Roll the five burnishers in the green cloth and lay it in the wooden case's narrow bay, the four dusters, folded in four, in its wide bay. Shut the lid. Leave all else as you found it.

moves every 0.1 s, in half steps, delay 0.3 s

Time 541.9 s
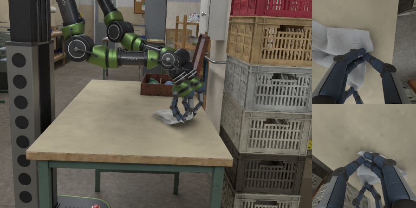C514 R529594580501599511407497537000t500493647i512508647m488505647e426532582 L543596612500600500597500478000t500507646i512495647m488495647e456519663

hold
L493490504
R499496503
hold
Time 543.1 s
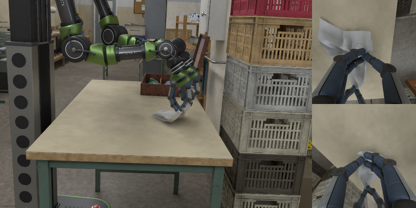C514 R525584583501600508406498533000t500493647i512508647m488505647e422533583 L537585617500600500598500481000t500507646i512495647m488495647e448525669

R449414549494490500500 L433414552501490502500
R452416546494490500500 L435416552501490502500
R454420545496490501500 L438420549501490502500
R455424543496492501500 L442422547500492500500
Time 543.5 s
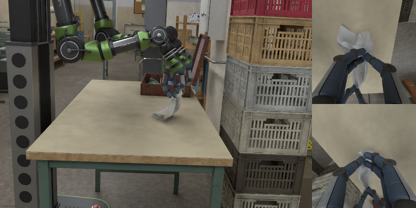C514 R518571591501600505404499528000t500493647i512508647m488505647e416534584 L527571625500600500599500486000t500507646i512495647m488495647e439530675

R455424543498492501500 L442424545500492500500
R455426543498492501500 L442424545501492502500
R455426543498492501500 L442424545501492502500
R457428540496492501500 L445426544501492502500
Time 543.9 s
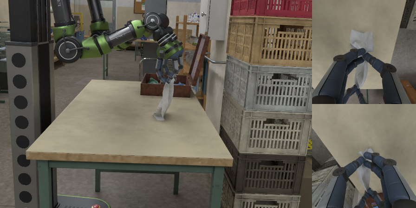C514 R511559597501600502403500523000t500493647i512508647m488505647e414534585 L518559633500600499600500491000t500507646i512495647m488495647e432532679

R460432537 L448432541
R463440534498494501500 L453440537501494502500
R469450527 L462450530
R476460521498496501500 L468460524500496500500
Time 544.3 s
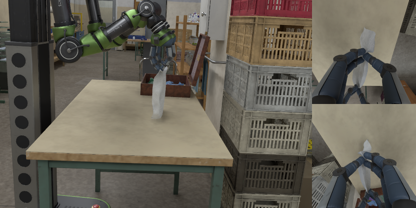C514 R504547604501600501402500519000t500493647i512508647m488505647e415534586 L509547640500600499600500495000t500507646i512495647m488495647e428533682

R484474514 L480474515
R492486507 L488486508
hold
hold
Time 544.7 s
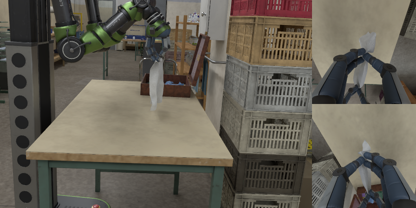C514 R500540608500600500401501517000t500493647i512508647m488505647e416534588 L504540644500600499600500498000t500507646i512495647m488495647e427533683

hold
hold
hold
hold
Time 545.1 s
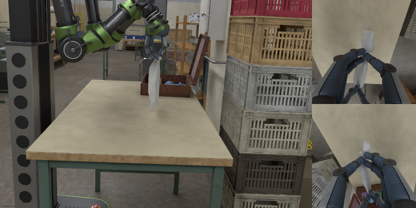C514 R500540608500600500401500517000t500493647i512508647m488505647e416534588 L504539644500600499600500498000t500507646i512495647m488495647e427533683

hold
hold
hold
hold
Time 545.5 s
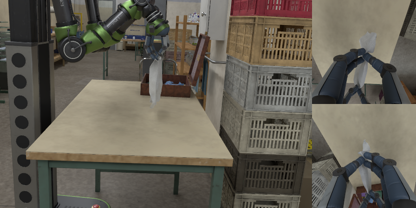C514 R500540608500600500401500517000t500493647i512508647m488505647e416534588 L504539644500600499600500498000t500507646i512495647m488495647e427533683

hold
hold
hold
hold
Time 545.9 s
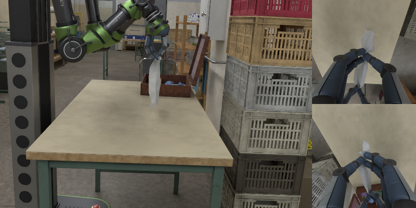C514 R500540608500600500401500517000t500493647i512508647m488505647e416534588 L504539644500600499600500498000t500507646i512495647m488495647e427533683

hold
hold
hold
hold
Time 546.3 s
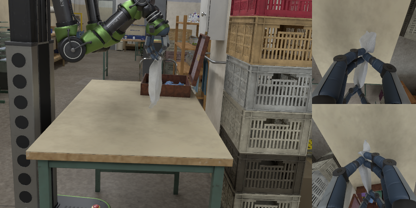C514 R500540608500600500401500517000t500493647i512508647m488505647e416534588 L504539644500600499600500498000t500507646i512495647m488495647e427533683

hold
hold
hold
hold
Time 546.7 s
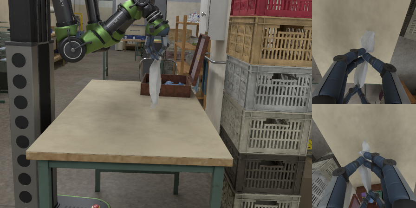C514 R500540608500600500401500517000t500493647i512508647m488505647e416534588 L504539644500600499600500498000t500507646i512495647m488495647e427533683

hold
hold
hold
hold
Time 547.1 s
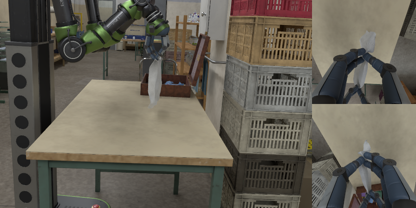C514 R500540608500600500401500517000t500493647i512508647m488505647e416534588 L504539644500600499600500498000t500507646i512495647m488495647e427533683

hold
hold
hold
hold
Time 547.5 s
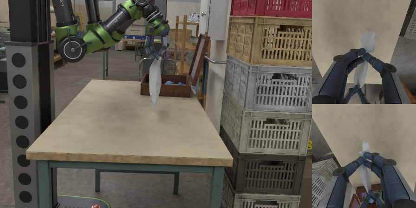C514 R500540608500600500401500517000t500493647i512508647m488505647e416534588 L504539644500600499600500498000t500507646i512495647m488495647e427533683

hold
hold
R494508500 L494508502502500499500
R491520499 L490520501
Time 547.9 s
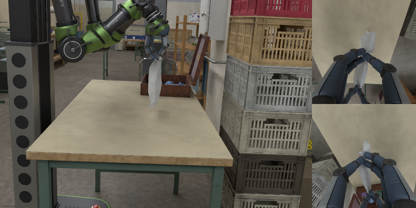C514 R500540608500600500401500517000t500493647i512508647m488505647e416534588 L504539644500600499600500498000t500507646i512495647m488495647e427533683

R489532499 L488532502
R489538499 L490538501502500499500
R497540499 L497542503
R506542498 L506542500
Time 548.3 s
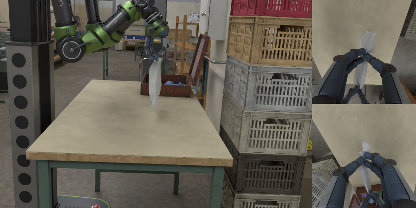C514 R499542608500600500401500517000t500493647i512508647m488505647e414534587 L503542644500600500600500498000t500507646i512495647m488495647e425534684

R518542496 L517542500
R527542497 L527542499
R531542498 L534542499
R535542498 L537544498
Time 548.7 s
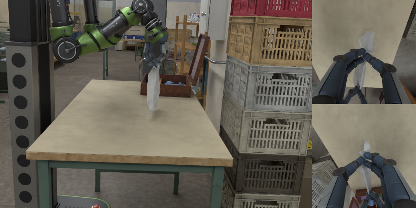C514 R500549608500600500401500517000t500493647i512508647m488505647e411535586 L503549645500600501600500498000t500507646i512495647m488495647e423534686

R539544497 L539544497
R541544497 L541544497
R545546495 L546546497
R549546496 L547546496
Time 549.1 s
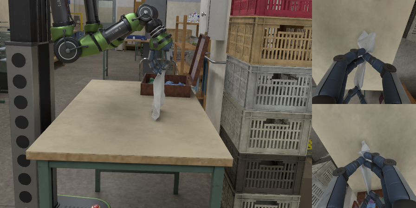C514 R506556607500600500401500517000t500493647i512508647m488505647e413534586 L510556644499600501600501498000t500507646i512495647m488495647e424534685

R551546495 L550546498
R551544495 L552544497
R551542495 L552542497
R551538495 L551540495
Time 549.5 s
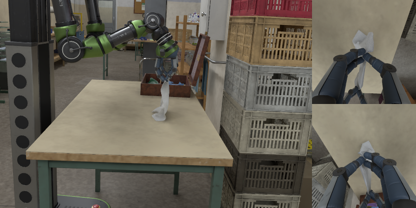C514 R514564607500600500401500517000t500493647i512508647m488505647e417534587 L517564643500600501600500498000t500507646i512495647m488495647e428533684

R551538495 L551536495
R551534495 L550534498
R549532496 L550530498
R547526496 L547526496
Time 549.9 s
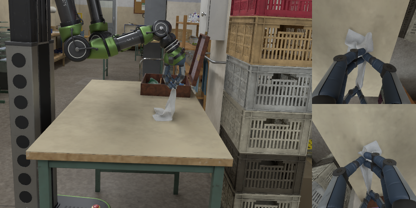C514 R523571606500600500401500517000t500493647i512508647m488505647e423532588 L526571643499600501600501498000t500507646i512495647m488495647e433532682

R546520497 L546520497
R543514496 L543514496
R541510497 L542512498
R537508498 L539508497
